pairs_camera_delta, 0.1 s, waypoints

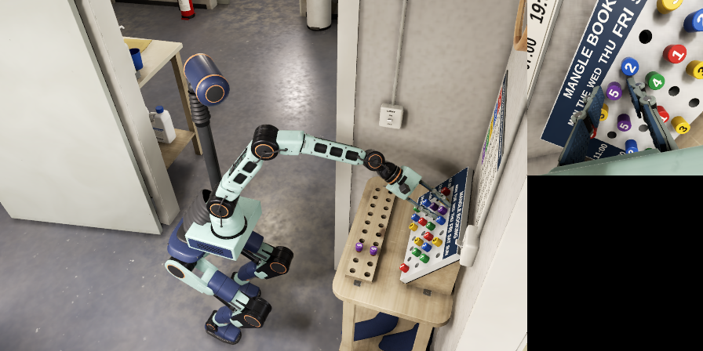R 582 110 1505, 81 57 10, -58 81 8, 42. Base. Camera 2115, -10 -73 -68

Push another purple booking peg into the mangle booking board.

position x=+1 y=+0 z=+0 rotation rx=-0.4 ry=-0.3 rz=+0.6 grip=+3 | base forward=+0 left=+0 turn_left=+0.0
